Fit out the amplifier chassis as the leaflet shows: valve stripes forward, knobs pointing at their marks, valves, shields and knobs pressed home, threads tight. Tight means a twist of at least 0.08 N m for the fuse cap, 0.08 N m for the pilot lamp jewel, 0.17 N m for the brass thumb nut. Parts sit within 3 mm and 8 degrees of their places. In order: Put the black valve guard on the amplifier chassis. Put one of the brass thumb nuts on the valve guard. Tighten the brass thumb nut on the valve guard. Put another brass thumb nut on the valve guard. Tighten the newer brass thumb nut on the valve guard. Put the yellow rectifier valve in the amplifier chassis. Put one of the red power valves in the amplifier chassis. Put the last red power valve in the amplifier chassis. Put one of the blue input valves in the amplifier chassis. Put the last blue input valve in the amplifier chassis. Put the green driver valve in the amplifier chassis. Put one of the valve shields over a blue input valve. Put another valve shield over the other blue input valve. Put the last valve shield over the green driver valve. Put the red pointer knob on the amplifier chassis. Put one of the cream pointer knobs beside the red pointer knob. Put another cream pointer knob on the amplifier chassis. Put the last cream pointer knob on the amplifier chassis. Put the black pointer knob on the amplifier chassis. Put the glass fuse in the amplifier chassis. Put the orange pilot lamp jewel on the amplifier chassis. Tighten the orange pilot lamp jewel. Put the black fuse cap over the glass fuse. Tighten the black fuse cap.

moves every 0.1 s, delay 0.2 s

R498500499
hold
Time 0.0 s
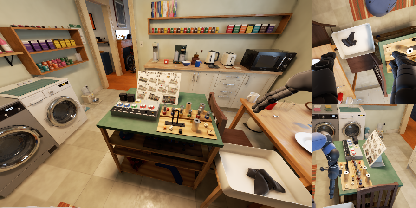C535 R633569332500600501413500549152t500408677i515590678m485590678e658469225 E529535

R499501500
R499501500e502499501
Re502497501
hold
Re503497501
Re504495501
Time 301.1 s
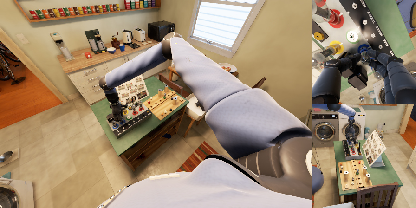C549 R427688374500600497501497400014t500482675i515518677m485520677e526550383 E483549

R502512499
R502513499t500527486m500477491
R502513499
hold
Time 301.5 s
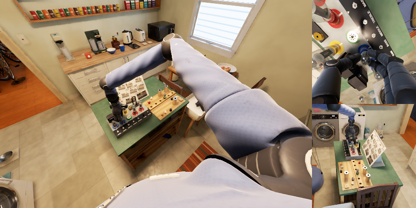C549 R426689375499600497501497400014t500482675i515518677m485520677e525551384 E483549

R502512498500500500500
R502508498
R502505498
R501502498
R501500498
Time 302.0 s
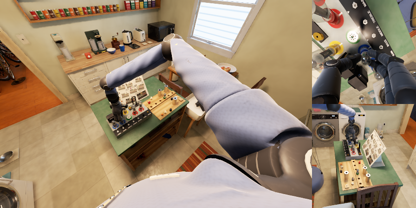C549 R426689375499600497501497400014t500483674i515518676m485520677e525552384 E483549

R501499498
hold
hold
hold
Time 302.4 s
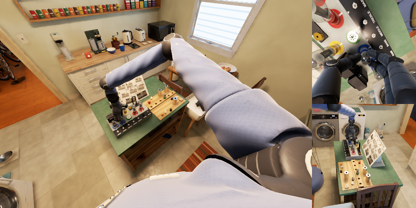C549 R427688374499600497501497400014t500483675i515518677m485520677e526551383 E483549

Rt500514494i500489496m500488496
Rt500501500i500499500m500499500
Rt500499500i500501500m500501500
Rt500498500i500503500m500503500
Rt500497500i500504500m500504500
Rt500493500i500507500m500506500
Rt500491500i500508500
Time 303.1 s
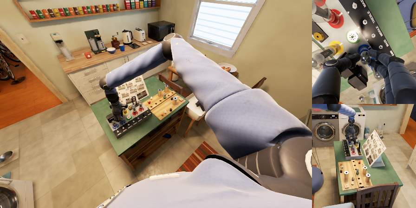C549 R427688374499600497501497400019t500479675i515520677m485522678e526551383 E483549

Rt500494501i500505501
Rt500497501
Rm500501500
R502497499
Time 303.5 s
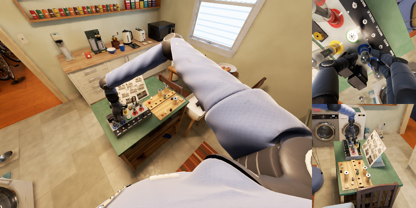C549 R427688374499600497501497400035t500471676i515529678m485528678e526551383 E483549

R502492499
R502480500
R501466500
R504454501500499500500
R509447504500497500500e502468498
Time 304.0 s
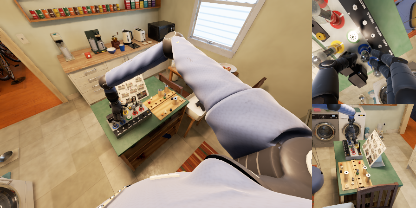C549 R427684374499600497501497400036t500470676i515529678m485529678e527548383 E483549

R520453515500493500500e511467499
R535469527500487500500e521476501
R546488536500483500500e526487502
R550501540500481500500e526493502
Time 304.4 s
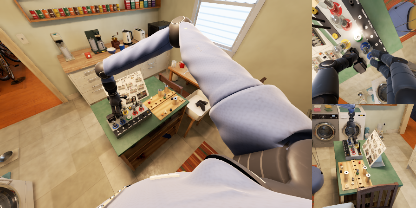C549 R430664377499600498506498400036t500470676i515529678m485529678e534534384 E483549

R549507540500481500500e523498502
R549508540500481500500e521498501
R550507540501481500500
R550508539501481500500
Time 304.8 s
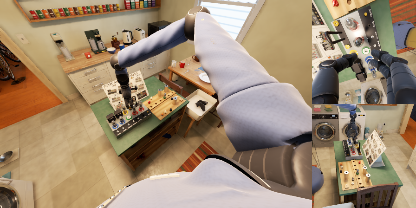C549 R449662393499600497532498405036t500470676i515529678m485529678e551528385 E483549

R550508538501481500500
R550508539501481501500
R550508540501480501500e517510501
R550508540501480500500e515516502
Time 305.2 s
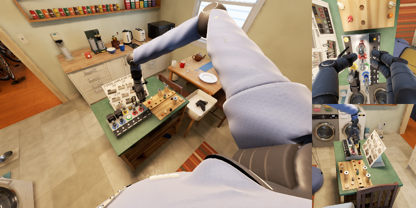C549 R469665410500600498557498418036t500470676i515529678m485529678e565525384 E483549

R550509540501481500500e516522502
R550508540501481500500e515520501
R550508538501481500500e511519501
R549508539502481500500e507522502
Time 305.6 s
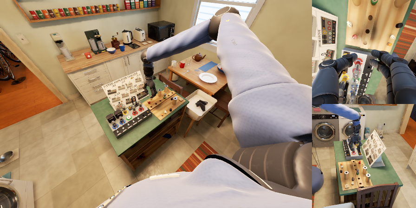C549 R489668427500600498578499437036t500470676i515529678m485529678e579529384 E483549

R549509538502481500500
R548509538501482500500e501520502
R543511534501483500500e496521503
R537516528501486500500e487520505
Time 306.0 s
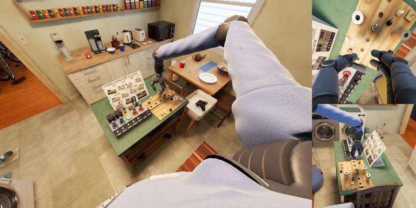C549 R510672444500600499592500461036t500470676i515529678m485529678e590535382 E483549

R527520520501490499500e484523506
R515522511501494500500e484530506
R507521504e483528506
R504516500e482521506
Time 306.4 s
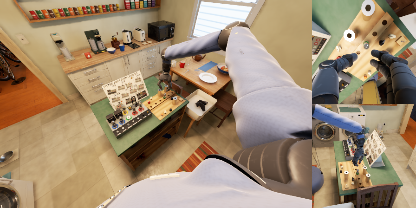C549 R524677457500600499598500481036t500470676i515529678m485529678e593541382 E483549

R502508499
hold
hold
hold
